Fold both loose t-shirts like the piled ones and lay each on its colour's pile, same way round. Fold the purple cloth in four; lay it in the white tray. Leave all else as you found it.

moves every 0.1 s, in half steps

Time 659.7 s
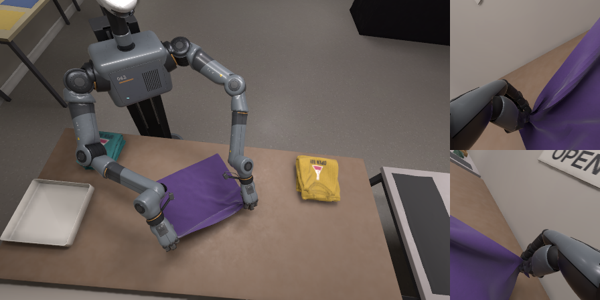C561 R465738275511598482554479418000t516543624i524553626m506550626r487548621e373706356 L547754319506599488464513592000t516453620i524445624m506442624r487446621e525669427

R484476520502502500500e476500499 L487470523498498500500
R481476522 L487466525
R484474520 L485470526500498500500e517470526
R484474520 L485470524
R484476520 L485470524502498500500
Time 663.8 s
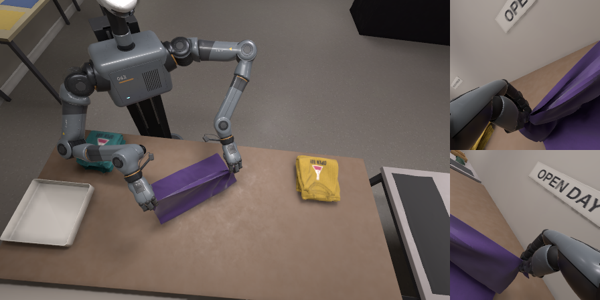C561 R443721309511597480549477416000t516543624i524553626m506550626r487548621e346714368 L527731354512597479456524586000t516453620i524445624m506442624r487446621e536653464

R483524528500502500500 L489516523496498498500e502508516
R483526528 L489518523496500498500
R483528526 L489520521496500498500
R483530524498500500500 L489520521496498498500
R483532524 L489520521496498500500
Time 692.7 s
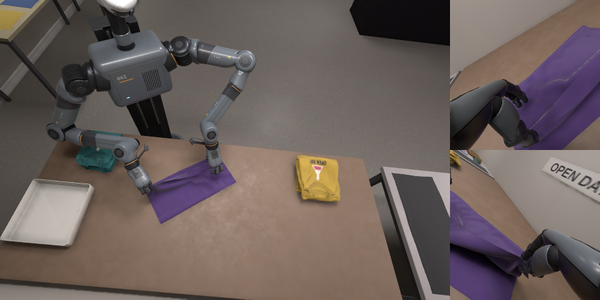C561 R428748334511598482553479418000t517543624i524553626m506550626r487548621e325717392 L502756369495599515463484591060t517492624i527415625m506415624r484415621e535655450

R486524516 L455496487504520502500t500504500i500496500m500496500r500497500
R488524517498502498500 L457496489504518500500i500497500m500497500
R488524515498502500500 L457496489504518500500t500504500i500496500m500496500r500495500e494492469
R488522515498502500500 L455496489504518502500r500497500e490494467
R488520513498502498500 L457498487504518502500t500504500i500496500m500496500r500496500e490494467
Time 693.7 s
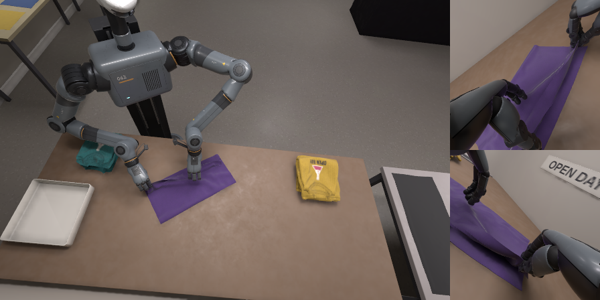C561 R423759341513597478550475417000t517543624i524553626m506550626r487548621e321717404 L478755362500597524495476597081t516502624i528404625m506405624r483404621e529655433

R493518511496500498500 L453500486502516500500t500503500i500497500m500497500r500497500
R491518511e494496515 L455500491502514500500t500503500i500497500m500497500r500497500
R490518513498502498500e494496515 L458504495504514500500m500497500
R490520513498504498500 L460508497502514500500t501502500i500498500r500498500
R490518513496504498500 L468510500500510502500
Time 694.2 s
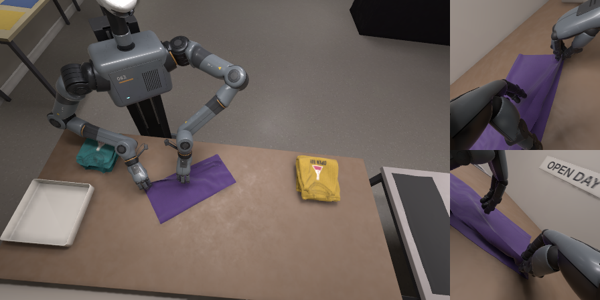C561 R420765344514596476547472417000t516543624i524553626m506550626r487548621e319717410 L467756360503597526507474596089t517506624i528400625m506401624r483400621e525656424

R493512511 L480512502500506502500
R497506508 L490508501
hold
hold
hold
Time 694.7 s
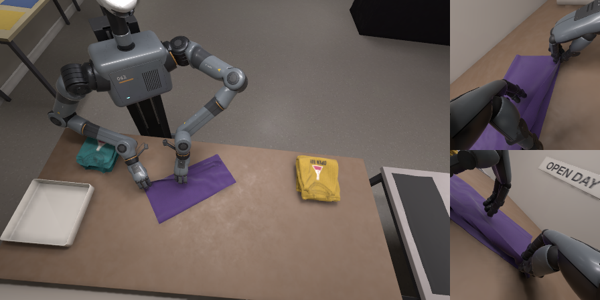C561 R420766346514596475547471417000t516543624i524553626m506550626r487548621e319717412 L465758360503597526509474596090t517507624i528400625m506400624r483400621e524658423

L488502497
L475502491e486502480
L461504487e477506469
L455506485
L457510487
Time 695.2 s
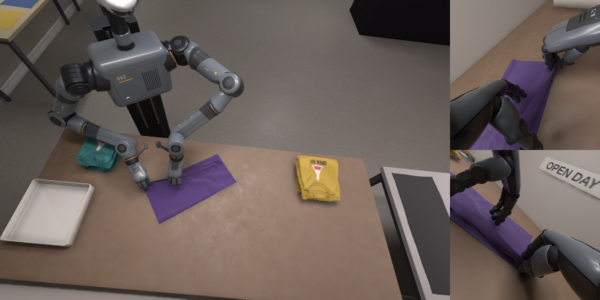C561 R420766346514596475547471417000t516543624i524553626m506550626r487548621e319716412 L457759358503597526509474596090t517507624i528400625m506400624r483400621e520659417

L465512492
L472514497500500500500
L476516499
L480516500
L484512502
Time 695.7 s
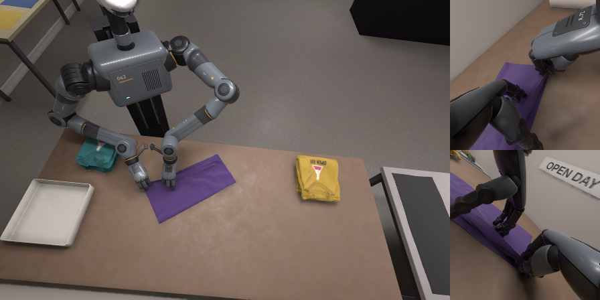C561 R420766346514596475547471417000t516543624i524553626m506550626r487548621e319716412 L449763357503596526509473596090t517506624i528400625m506400624r483400621e515664413

L487508509
L490504515
L492502519
L494500519
L493500521
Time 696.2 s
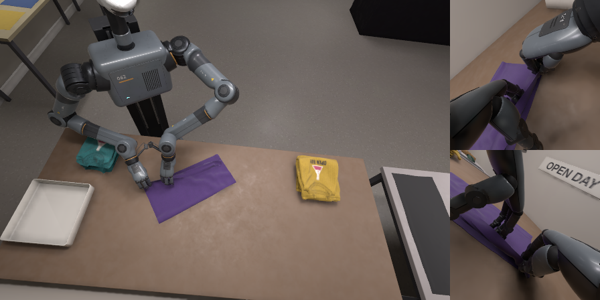C561 R420766346514596475547471417000t516543624i524553626m506550626r487548621e319716412 L447764361503597526509474596090t517506624i528400625m506400624r483400621e515666413

L493500523e505498505
L495500522e504494502
L500498520e507496507
L506500521
L514502520
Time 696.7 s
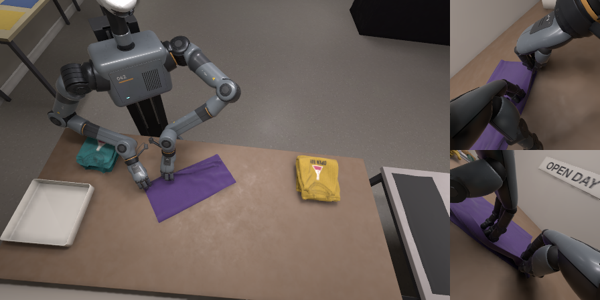C561 R420766346514596475547471417000t516543624i524553626m506550626r487548621e319717412 L447764367503596526509474596090t517506624i528400625m506400624r483400621e517666415

L522500517
L526500515
L526500515
L524500515
L524500515
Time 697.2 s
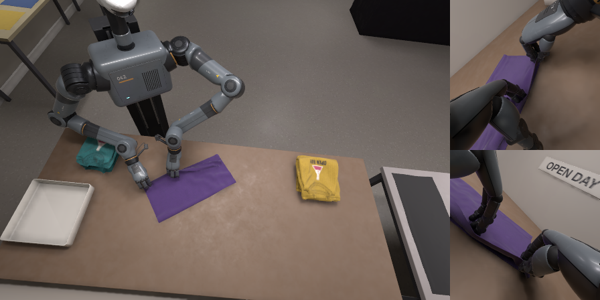C561 R420766346514596475547471417000t516543624i524553626m506550626r487548621e319717412 L454764371503596526509474596090t517506624i528400625m506400624r483400621e522665421

L526500515
L528500515e514490520
L529500513e514488520
L529498511e514490522
L529500511e515488524
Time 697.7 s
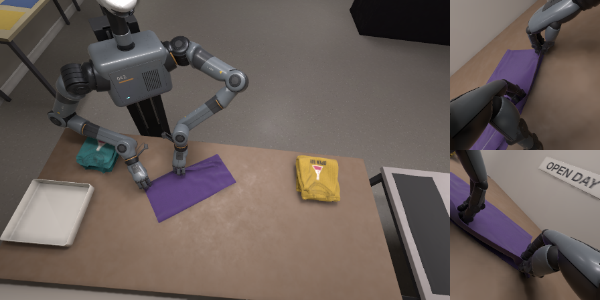C561 R420766346514596475547471417000t516543624i524553626m506550626r487548621e319717412 L461764374503596526509474596090t517506624i528400625m506400624r483400621e526663427

L525500511e512490520
L519500508e507496513
L510500503e503498506
Le500498500
hold
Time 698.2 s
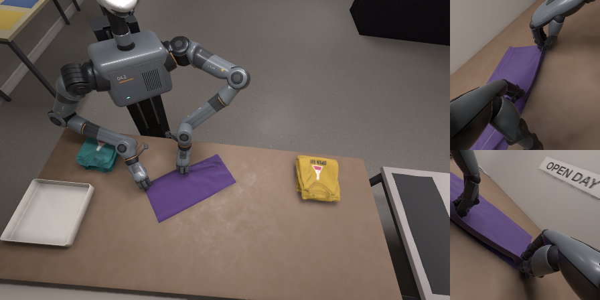C561 R420766346514596475547471417000t516543624i524553626m506550626r487548621e319717412 L465764376503596526509473596090t517506624i528400625m506400624r483400621e528661430

hold
hold
L506500503
L513500508
L521500512
L526500515
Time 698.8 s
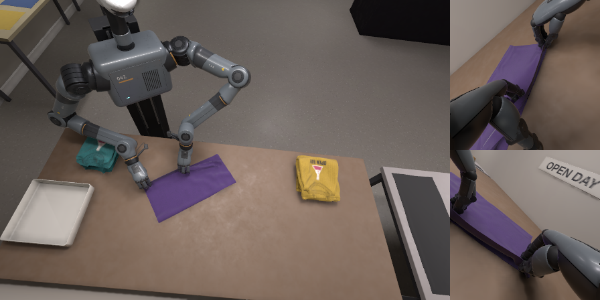C561 R420766346514596475547471417000t516543624i524553626m506550626r487548621e319717412 L467764377503596527509473596090t517506624i528400625m506400624r483400621e529660432

L528500517
L530500518
L530500516
L528500515
L528500515
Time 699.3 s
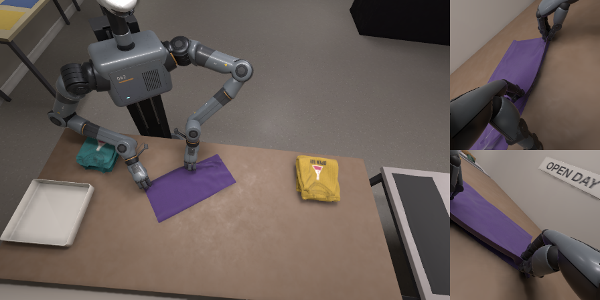C561 R420766346514596475547471417000t516543624i524553626m506550626r487548621e319717412 L475764382503596527510473596090t517506624i528400625m506400624r483400621e532658440

L530500516e509488525
L530500516e507484523
L528498515498500500500e507484525
L528500515e507492529
L530500516e503494527
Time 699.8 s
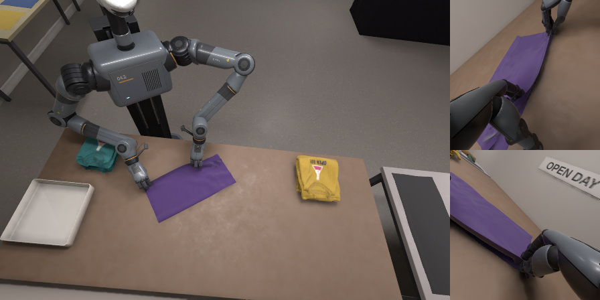C561 R420766346514596475547471417000t516543624i524553626m506550626r487548621e319717412 L483764386503597526509474596090t517506624i528400625m506400624r483400621e535655447

L530500516
L528500515
L528500515
L530500516
L531500514
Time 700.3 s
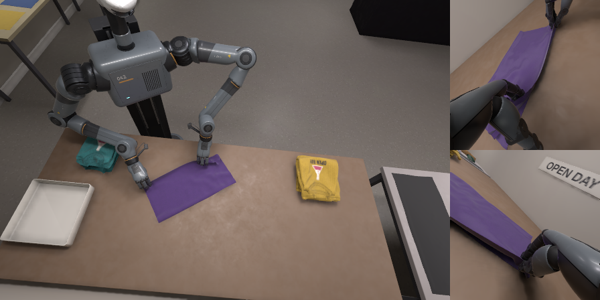C561 R420766346514596475547471417000t516543624i524553626m506550626r487548621e319717412 L491764390503597526509474596090t517506624i528400625m506400624r483400621e536653455

L529500513
L523500511
L517500508
L509500505
hold
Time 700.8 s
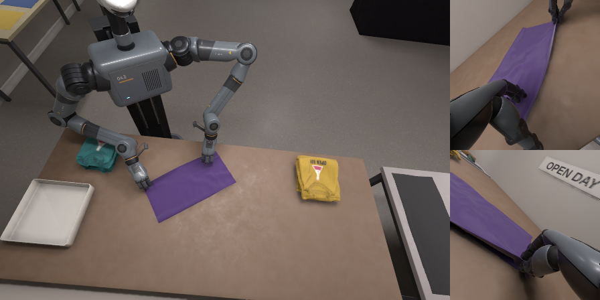C561 R420766346514596475547471417000t516543624i524553626m506550626r487548621e319717412 L497764393503597526509474596090t517506624i528400625m506400624r483400621e536651459

hold
hold
R500496498 L498488498498496500500t500499500i500501500m500501500r500501500
R502490496 L499476494494494499500t500497500i500503500m500502500r500503500
R503484492502500502500 L497470492490490499500t500496501i500502501
R505480493 L493468489486488500500t500490501i500505501m500504500r500504500
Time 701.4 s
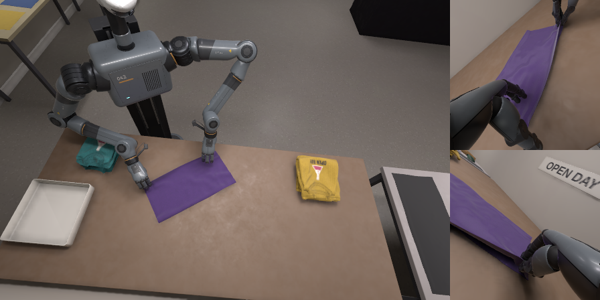C561 R420765345514596475547471417000t516543624i524553626m506550626r487548621e319717411 L496760392502597523506477597086t517504624i528402625m506401624r483402621e536650462

R507478493502500500500 L487480486484486500500t500497500i500504500
R505482493502500500500 L482492484482486500500t500495500i500502500r500504500
R505484491 L474502481480488500500t499504499i500497499m500502500r500502500
R507484491 L468504480480488498500t500499499i500502499m500505500r500505500e501534488
R507484491502498502500 L464504480480486498500i500502499m500505500e500540484
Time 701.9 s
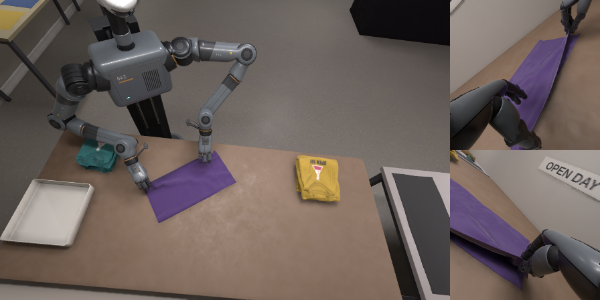C561 R422759343513596476547473416000t516543624i524553626m506550626r487548621e320717408 L490757387501600505493495600077t517500624i528405625m506407624r483407621e536657465

R507484491 L462504479480488500500t500497500i500504500m500505501r500505500e499544488
R507482489 L464506484480488500500t500495500i500505500m500504500r500504500
R507482489 L465506486480488498500t500495500i499505500m500505500r500505500
R507482489502498500500 L469506488482488498500i500505500m500505500
R510478487 L473508489484488498500t500496500i500505500m500505500r500505500
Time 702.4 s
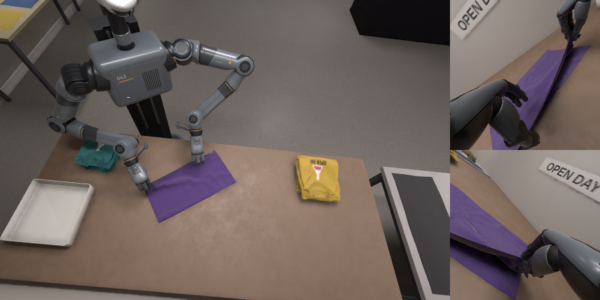C561 R424755340513597478549474417000t516543624i524553626m506550626r487548621e321717403 L481759382503599488482513598063t517493624i527412625m506415625r484415621e535670461

R512476485 L475510491484488498500t500496500i500505500m500504500
R512474483502498500500 L477510493484490496500t500495500i500505500m500504500r500504500
R512478485 L482510496488492497500t500496500i500504500
R507484491 L488508499490494499500t500494500i500504500
R504490496 L494504499t500487499i499507500m500504500
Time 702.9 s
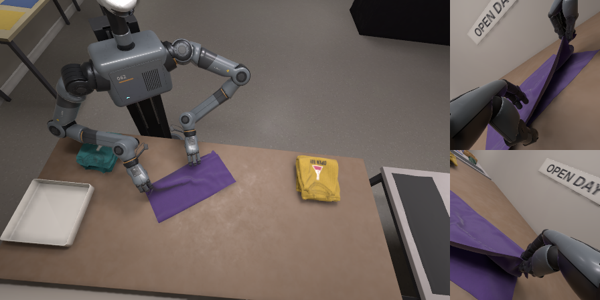C561 R427749336513597479550476417000t516543624i524553626m506550626r487548621e324717398 L475762380507597476475525593051t517487624i527420625m506420625r484419621e533680458

Lt500499500i500501500m500501500
Lm500499500
Li500497500
L500502500i500499500m500499500
L500506496500498498500e499502488
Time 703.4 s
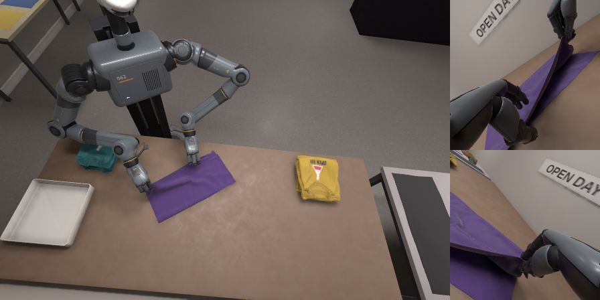C561 R427748336513597479550475417000t516543624i524553626m506550626r487548621e324718397 L475762380507597475474526593048t517485624i527421625m506420625r484420621e533681458

L501512494m500501500r500501500
L501514488498498500500
L504514482496496500500
R500500500 L509508479498496500500
L513504477498494500500
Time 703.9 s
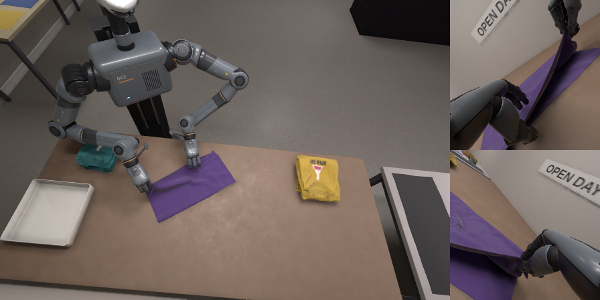C561 R427748336513597479550475417000t516543624i524553626m506550626r487548621e324718397 L476765376509596474472527592048t517486624i527421625m506421625r484420621e531683455

L515500478498494500500
L518500482498494500500
L521500490
L522500499
L526498503e507482509
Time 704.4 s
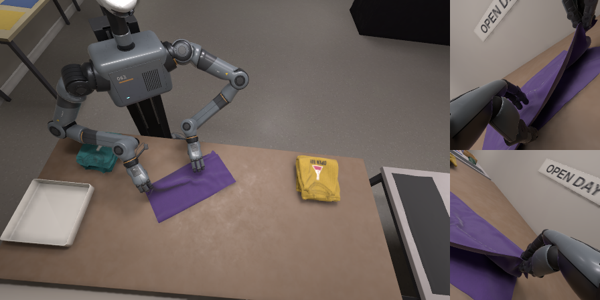C561 R427749336513597479550475417000t516543624i524553626m506550626r487548621e324718397 L481765372510596473469529590048t517486624i527421625m506421625r484420621e532683455

L528498505e507480509
L528500505
L527500507500498498500
L527500509
R500500500500500502500 L527500509
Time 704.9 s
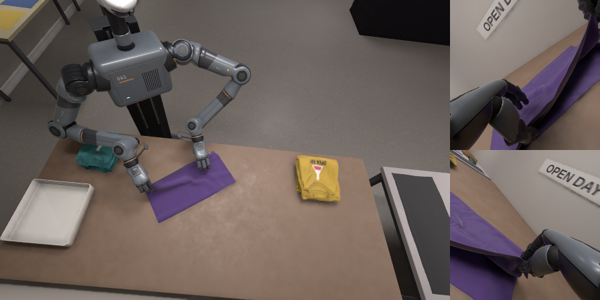C561 R427749336513597479550475417000t516543624i524553626m506550626r487548621e324718397 L488765374511596473468529590048t517486624i527421625m506421625r484420621e533679459

L527500511
L527500511500498500500
L525500513
L526500515500498500500
L528500517e504480517
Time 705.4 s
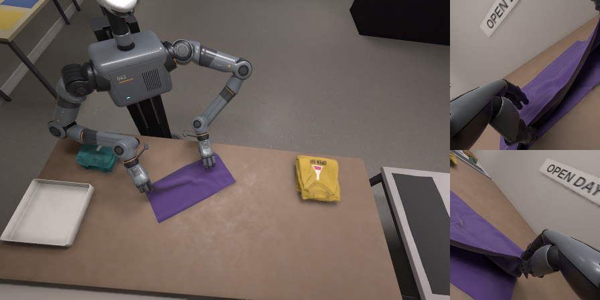C561 R427749336512597479550476417000t516543624i524553626m506550626r487548621e324718397 L496765377511596473467529590048t517486624i527421625m506421625r484420621e535675464

L526500519500498500500
L528500521
L524500521
L520498516
L515500512500498500500
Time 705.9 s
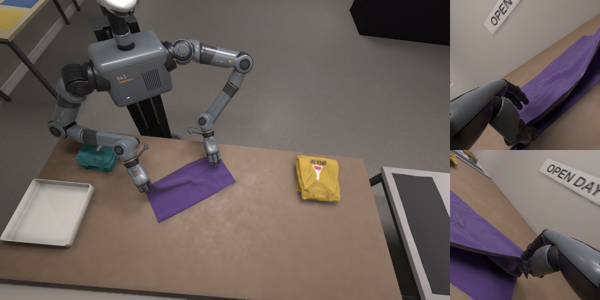C561 R427749336512597479550476417000t516543624i524553626m506550626r487548621e324718397 L503764383511596473466529589048t517486624i527421625m506421625r484420621e535671470

L507500507
L504500502
hold
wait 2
L500500502t500499500i500501500r500505500
L499500506t500493500i500504500m500502500r501506500
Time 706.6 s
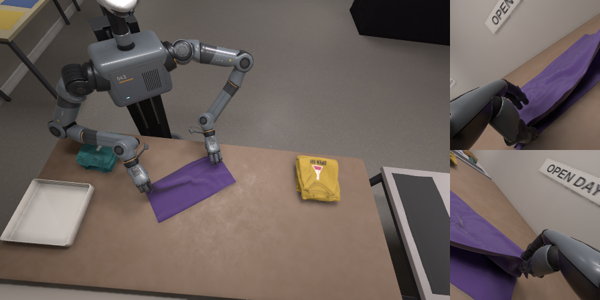C561 R427749336512597479550476417000t516543624i524553626m506550626r487548621e324718397 L504765384511596473465529589048t517485624i526421625m506421625r485423621e535670471

L497500506500498500500t499498500i500502500r500502500
L497500506t499495500i500505500m500505500r500504500
L497502506t500496500i500505500m500505500r500505500
L499502506i500505500m500505500
L497500506500498500500t500496500i500505500m500505500r500505500
